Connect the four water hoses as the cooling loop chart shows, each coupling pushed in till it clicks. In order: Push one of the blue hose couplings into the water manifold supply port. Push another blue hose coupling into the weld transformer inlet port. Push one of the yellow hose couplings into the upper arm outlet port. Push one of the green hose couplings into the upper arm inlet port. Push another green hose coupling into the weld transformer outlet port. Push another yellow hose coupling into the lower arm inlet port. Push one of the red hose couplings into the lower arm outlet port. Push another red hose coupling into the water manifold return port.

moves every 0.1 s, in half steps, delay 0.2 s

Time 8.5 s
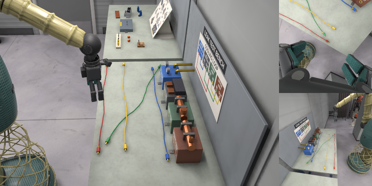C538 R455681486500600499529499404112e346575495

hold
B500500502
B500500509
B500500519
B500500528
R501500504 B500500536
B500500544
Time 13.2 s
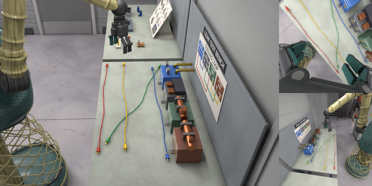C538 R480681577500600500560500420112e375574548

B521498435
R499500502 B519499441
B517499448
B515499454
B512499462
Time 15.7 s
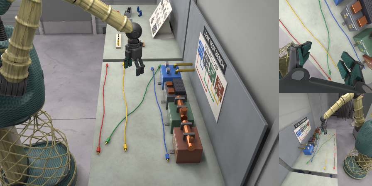C538 R497707575501600501570500428089e400584548

R520548592502474498496
R520548592502474498500
R522548594502476498497
R522548596502476498500
R522548594502476498497
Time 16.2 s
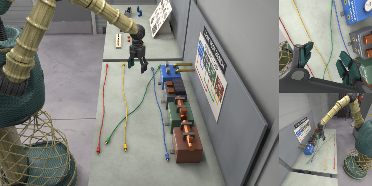C538 R502721601501600502585500447078e413594559

R527548591502476498500
R529548591502476498500
R531548592502476498500
R533548592502478498496e543562549
R535546590502478498500e541566549
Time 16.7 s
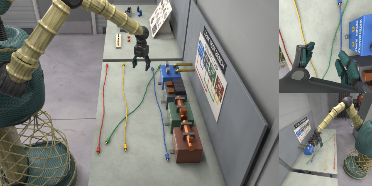C538 R508734626501600503594500467075e425608571

R537546591502478498500e541570547
R541546589502480498500
R541546587502480498500
R546546586502480498500
R546544584502480498500
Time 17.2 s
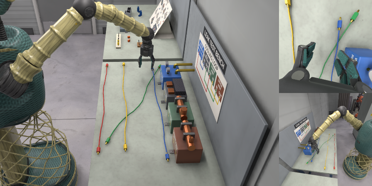C538 R518746651500600504599501486071e437628584

R540538573502484498500
R530530555502488498500
R516514529
R507504509
hold
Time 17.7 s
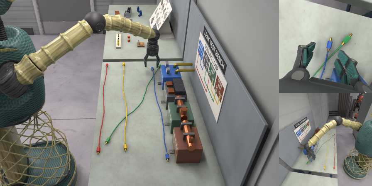C538 R526756667499600505600501499071e444649593

hold
hold
R502508510500496500460
R505518519500492500460
R506526525500492500460
R506526525500494498476
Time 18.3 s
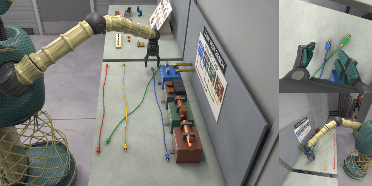C538 R527756669500600505600500501061e445652594

R505526519500494498500
R504526513
R503526507500498500500
R500524500500498500503
R502512490
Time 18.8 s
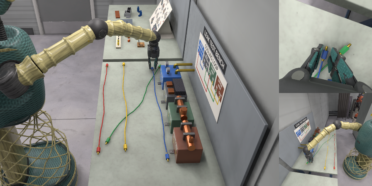C538 R529764674500600505600500506026e446661598

R501504480
R502500474
R502500476
R500500486
R499500496
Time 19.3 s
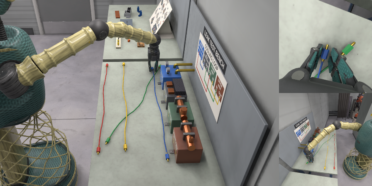C538 R529766670500600505600500507029e447658595

hold
R500500500500502500471
hold
R500500500500500500500
hold
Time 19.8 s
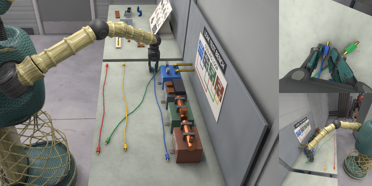C538 R529766669500600505600500506018e447658595

hold
hold
R486484488502498500500
R472466471504494501500
R461452450504492501500
R460454431504490501500
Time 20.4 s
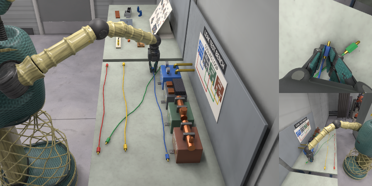C538 R527765667500600506600500508017e446651591

R468466416502488500500
R478478406502488502500
R487488401500492502500
R493492402498494502500
R496496406498500502500
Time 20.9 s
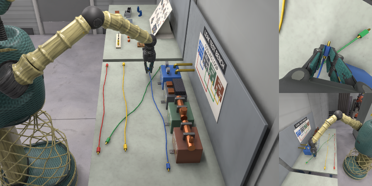C538 R520756646499600509598499518017e444631573

R499498413500510502500
R499498437500522502500
R499498464498532500500
R499498482498538500500e481484521
R498500488498538500500e482488526
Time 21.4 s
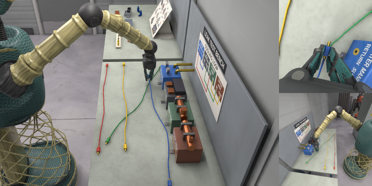C538 R519755624499600509600500508017e444624563

R500500488500538500500e482490524
R502500488500538500500
R501498492500538500500
R499498494498538500500
R499498494498538500500
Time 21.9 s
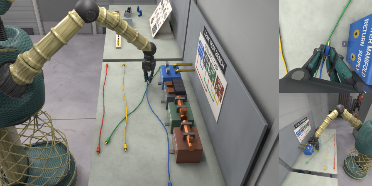C538 R520755621503600509596500472017e439621569

R501500494500538500500
R501500494500538500500
R501500494500538500500
R500500498500536500500
R503500496500538500500
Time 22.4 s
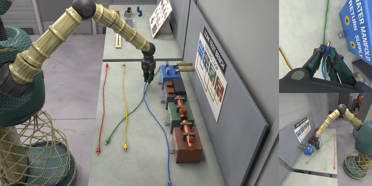C538 R520755619505600507580500439017e434620576

R505500497500538500500
R507500495498538500500
R507500497498538500500
R507502497500538500500
R508504499500538500500e500508512
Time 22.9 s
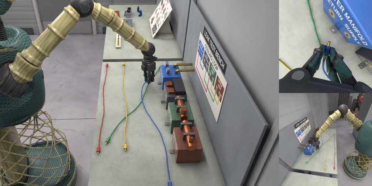C538 R521755618508600504553500415017e431621584

R510504498500538500500e505508505
R514504498500538500500e510510500
R516506500500536500500e510514503
R516506500500530500500e506516511
R512506502500524500500e507512505
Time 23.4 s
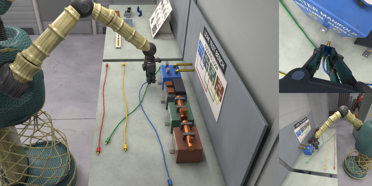C538 R524756617509600501520500402017e432624586

R508502501500514500500
hold
hold
hold
hold
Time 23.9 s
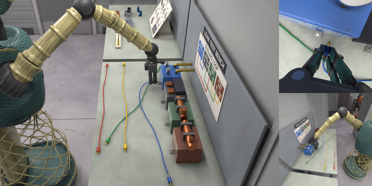C538 R527757618509600500505500400017e433626587

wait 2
R502498502
R506498503
R509500505
R509500505
R510498503
R510498502
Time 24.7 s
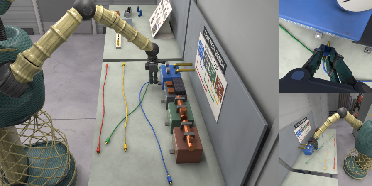C538 R528757619508600500505500400017e434627587

R512498502
R512500500
R512498500
R510498500
R510500502
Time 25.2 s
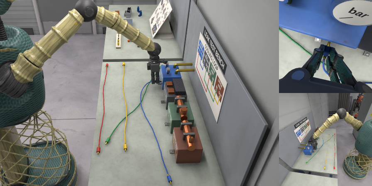C538 R531757619508600500505500400017e435629587

R512500502500500498500
R514498500
R514498500
R516498500
R516498500
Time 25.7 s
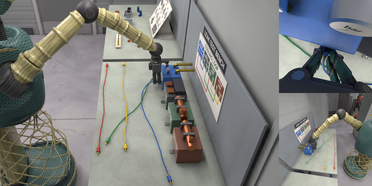C538 R534757619508600500505500400017e437631586

R520498501
R524498500
R522498499
R502500500500500498500
hold
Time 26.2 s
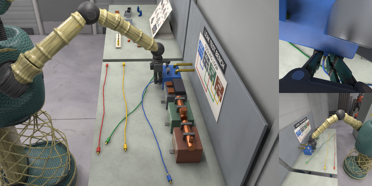C538 R535757619507600500505500400017e439633586

hold
hold
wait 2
R498498500500500498500
R496498499
R494498499
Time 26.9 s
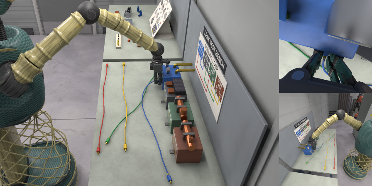C538 R535757619508600501505500400017e438631586

hold
hold
R496496499498502500516
hold
R498496500500500500500
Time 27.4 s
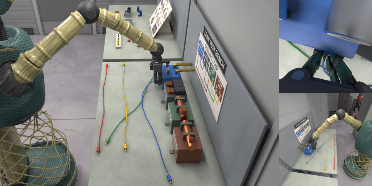C538 R535757619509600500505500400020e437631586

R500496500
R502492500
R496484501
R470466499
R445452492500502500503
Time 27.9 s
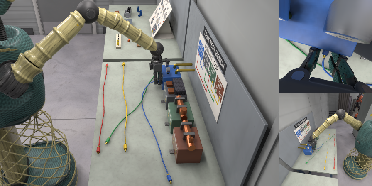C538 R535755619509600501505500400033e436630586

R444454467500508500500
R456468441500512502500
R476486421500518502500
R489496411500520502505
R489500409500520502500
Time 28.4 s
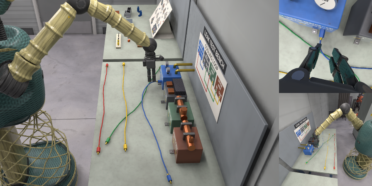C538 R523746608509600500496500400036e427616582

R492500408500522502500
R492500406500522502500
R492500406500522502505
R490500405498522502500
R490500405498522500503
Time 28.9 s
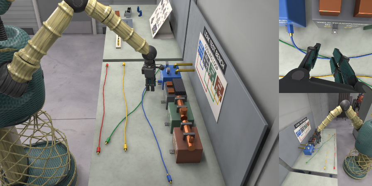C538 R522746582508600499477501403047e428610571

R490500405500522500500
R490500403500522502503
R491500401498522502500
R491500401498522500500
R491500401500522500503
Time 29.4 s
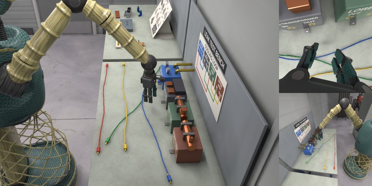C538 R520747556507600497457500410053e429607561

R491500400500524500506
R491500398500524502500e507498467
R491500400500524502500
R491500400498524500503
R492500396498524500505
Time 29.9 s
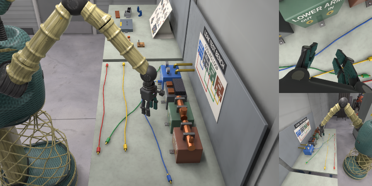C538 R518747528505600497438501422059e431606549

R494502394500522502500
R500504395500522502500
R506506394498524500500
R510506392498524500504
R514506393500524500500
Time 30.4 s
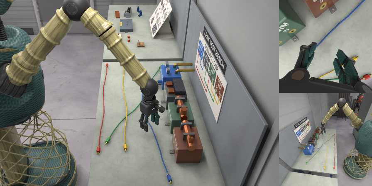C538 R518747499504600496422500437064e436608535

R522508396500522500500
R528512397500522500500
R532512398498522500500
R535514400498520500500
R541514403498520500500
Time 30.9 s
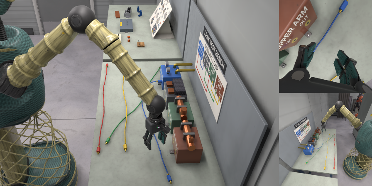C538 R525750471502600495411500455068e444617521

R547514404500520500500
R548516410500518498500
R542514423498514498500
R531510442498512498500
R517504470
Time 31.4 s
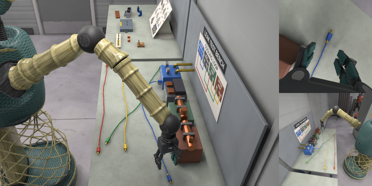C538 R538754446501600495404500471068e454633506

R505498493
hold
hold
hold
hold
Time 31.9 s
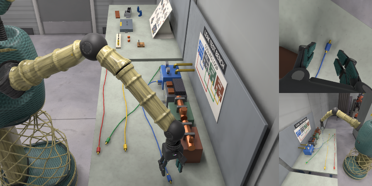C538 R540755442502600495403500474068e455636504

hold
hold
R499496504
hold
hold
R498498502
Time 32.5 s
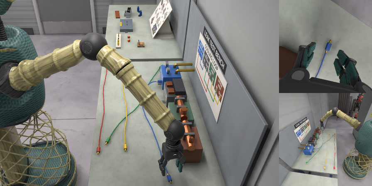C538 R540755443502600495403500474068e455635504

hold
R498502502500500500462
R494514501500504500500
R490530498500508500500
R490538498500508500500
R492536499500506500500
R496530499
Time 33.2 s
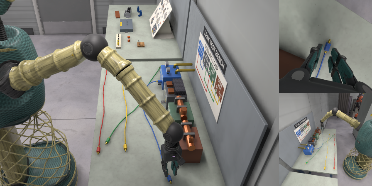C538 R539760442501600495402500478030e456638504

R498524500
R498514502
hold
R500496502500500500500
R500496502500500500470
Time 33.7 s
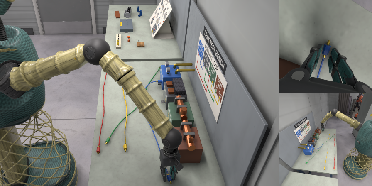C538 R538766442501600495402500479030e458641503

R500498500
hold
hold
hold
hold
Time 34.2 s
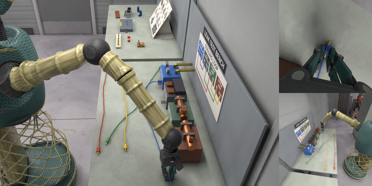C538 R538766442501600495402500479017e458641503

R485476508500494500500
R469454518500488500500
R458434538500482500500e465430529
R455432560500478502500
R467448584500474502500
R481470598500472502500
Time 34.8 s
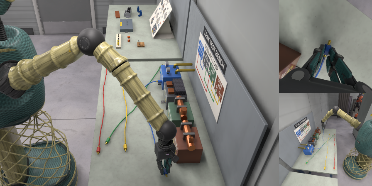C538 R530754449502600495406501467017e450627508

R488484605500472502500
R491488610502472502500
R489486612502472500500
R489486610502472500500
R490486608502472500500
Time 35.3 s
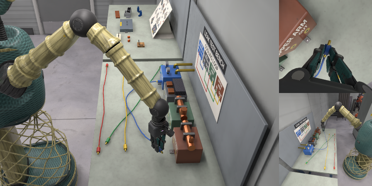C538 R526749477503600495417500444017e443615522

R492488608500474500500
R492490608500472500500
R492488608502472502500
R492490608502472500500
R494492608502472500500
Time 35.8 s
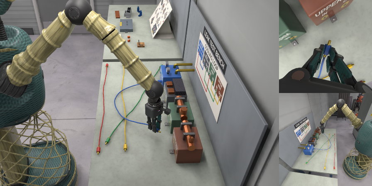C538 R523746506504600496435500424017e436608535

R496494609502472500500
R496494609500472500500
R496496607500472500500
R498498607502472500500
R500502609502472500500
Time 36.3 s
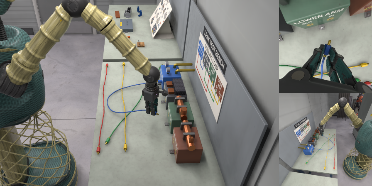C538 R521745535505600497457499410017e431605548

R502506608502472500500
R504508608500472500500
R504508608500472500500
R506510608502470500500
R508514604502472500500
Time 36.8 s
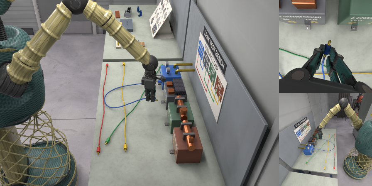C538 R521746565505600498483499401017e430608559

R521530588502476500500
R532542570502480498500
R534542542502486498500
R527532520500492498500e525534512
R515516506e513518508
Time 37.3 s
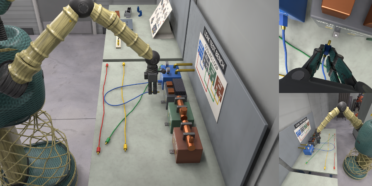C538 R526755586505600500504500400017e437617567

R504504501500500500500e504506503
hold
hold
hold
R498500502
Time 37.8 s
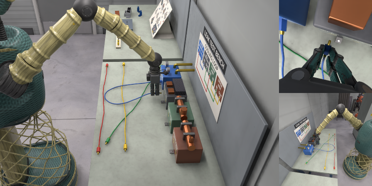C538 R528757587505600500505500400017e438620568

hold
hold
R500498500
hold
hold
hold
R500500500
R500500498
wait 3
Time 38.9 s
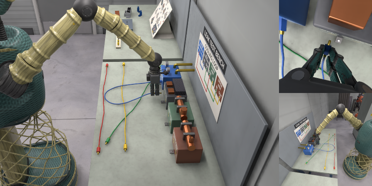C538 R528757587505600500505500400017e438620568

R502500500
R506500501
R510500500
R510502500
R510502500
R512500500
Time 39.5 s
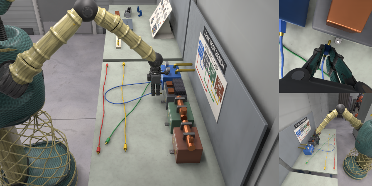C538 R530757587505600500505500400017e439621567

R512498500
R510500502
R510500502
R512500500
R514500498
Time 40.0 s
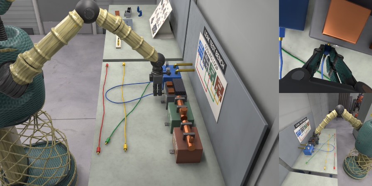C538 R533757587505600500505500400017e441623567

R516502498
R516502498
R516502498
R520502499
R522502499
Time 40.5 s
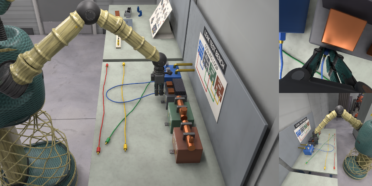C538 R535757587504600500506500400017e442624567

R520502499
R502502500500500498500
hold
hold
hold
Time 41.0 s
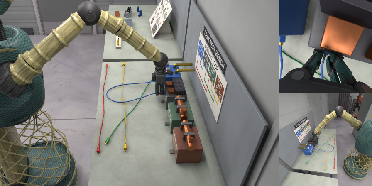C538 R536757587505600500506500400017e442624567

hold
hold
R498502498
R496502497500502498500
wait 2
R496500499500500502516
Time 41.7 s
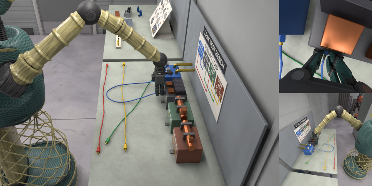C538 R536757587506600501505500400017e442624567

R498500500
hold
R500496500
R500492500
R496482497
